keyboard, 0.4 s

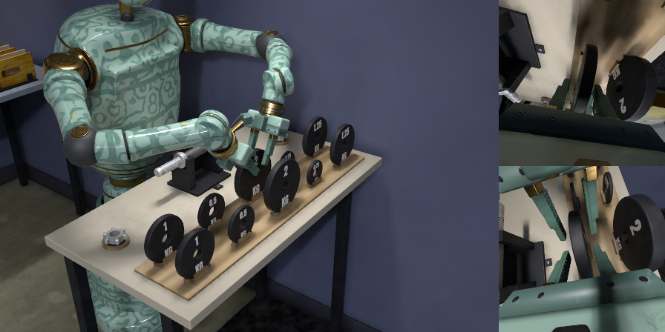R -22 707 1299, 39 77 50, 79 0 -61, 44. L 6 697 1335, -28 89 -36, 79 0 -61, 44. Base. Camera 809, -1 48 88, 100 2 0

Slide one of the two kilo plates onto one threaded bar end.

R> x40 L> d1 x40
